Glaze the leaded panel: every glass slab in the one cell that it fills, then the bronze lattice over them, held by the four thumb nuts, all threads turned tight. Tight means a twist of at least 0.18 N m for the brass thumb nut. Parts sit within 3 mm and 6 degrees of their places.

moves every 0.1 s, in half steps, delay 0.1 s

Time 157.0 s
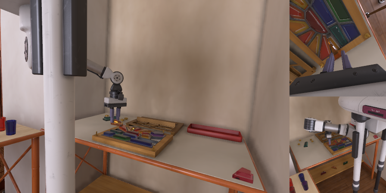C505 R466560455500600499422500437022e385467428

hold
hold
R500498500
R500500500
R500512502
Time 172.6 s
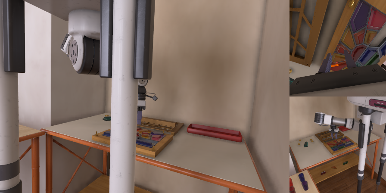C505 R495561465500600499521499402039e418467434

R431500593502478500500
R431500593500478500500
R431500593500478500500
R433500593500478500500
R433500593502478500500
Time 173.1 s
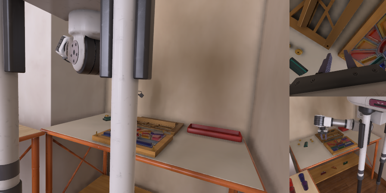C505 R476561490500600499540499408039e413470432

R433500593502478500500
R432500591500478500500
R431500593500478500500
R433500593502478500500
R435502592502482500500
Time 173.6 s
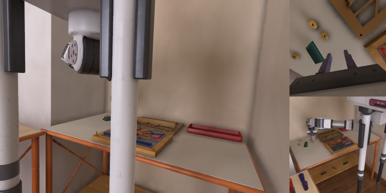C505 R458561514501600499558499419039e417477436

R439506586502486500500
R451516569
R466524548
R484518525501500502500
R496508509
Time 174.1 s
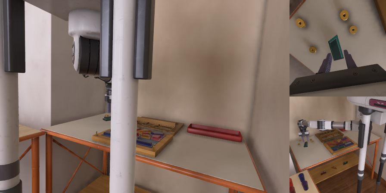C505 R445565531501600499565499424039e431488443

hold
hold
R500514500500498500500
R499526498
R499532498
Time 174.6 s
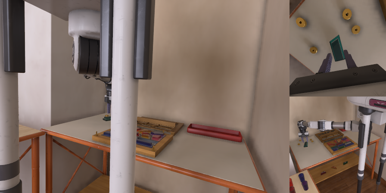C505 R445567532500600500565500424039e433489444

R498528500
R500524500
R500522500
R500516500
R500506500
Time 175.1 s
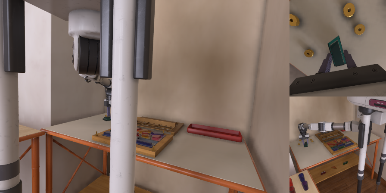C505 R445574532500600500565500424039e434493444

hold
R500502500500500500461
hold
hold
hold
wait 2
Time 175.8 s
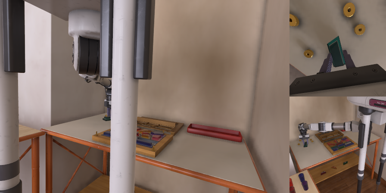C505 R445574532500600500565500424027e434494444

hold
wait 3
R500474500
R502446499500498500500
R508422483500494500500
R521422462500488500500
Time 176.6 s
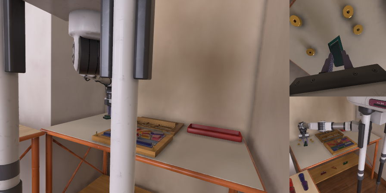C505 R445569532500600500566500425027e432490444

R535444436500474500500
R548472417500460500500
R555492404499452498500
R556498400499448498500
R556500400498444500500
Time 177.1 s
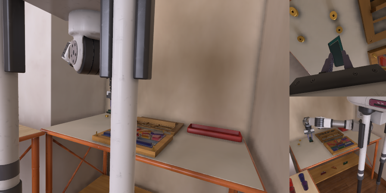C505 R455557515500600501583500445027e416475435

R558500401498444500500
R558500403500446500500
R556498402500446500500
R556498402499444498500
R556500400499444498500e497474487
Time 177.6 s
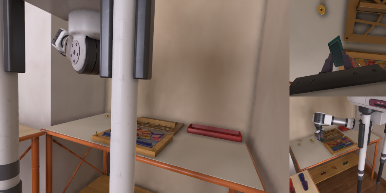C505 R470557489499600500600501491027e411463428

R558500403498446500500e497490493
R558500403500446500500e495506497
R558500403500446500500e496512501
R556500402500444500500e507500506
R555498404498444500500e520494513
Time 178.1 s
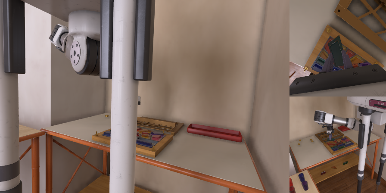C505 R484557463500600500592500540027e410461426

R556498402498446500500e514516518
R558500403500446498500e519524523
R557500405500448498500e535510527
R554502408498460500500
R549508413498472500500
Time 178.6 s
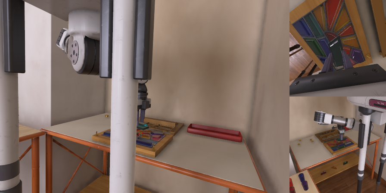C505 R499557437500600500562500578027e416463431

R538520433500484500500
R525530456
R511522478
R504508493
hold
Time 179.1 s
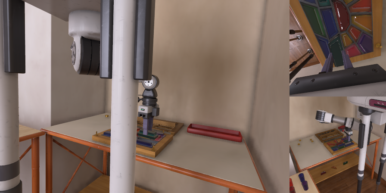C505 R508562422500600500551500586027e427466439

hold
hold
hold
R500498502
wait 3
R500512502
R499524504499500498500
